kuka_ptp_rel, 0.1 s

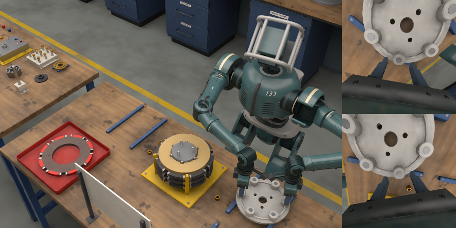R joints 88 -13 -95 65 -90 85 142, 431 146 88, 0 0 -100, 90 44 0, 58. L joints 104 77 -113 126 -93 81 166, 345 316 88, -1 1 -100, -89 -45 0, 58. Torso joints 357. Base. Camera 1388 624 1490, -54 -50 -68, -66 75 -3

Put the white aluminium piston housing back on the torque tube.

R: PTP_REL {A1 -0.84, A2 0.05, A3 -0.52, A4 -0.07, A5 -0.43, A6 -0.82, A7 -0.25}
L: PTP_REL {A1 -0.92, A2 -0.46, A3 -0.86, A4 -0.19, A5 -1.14, A6 -1.39, A7 0.47}
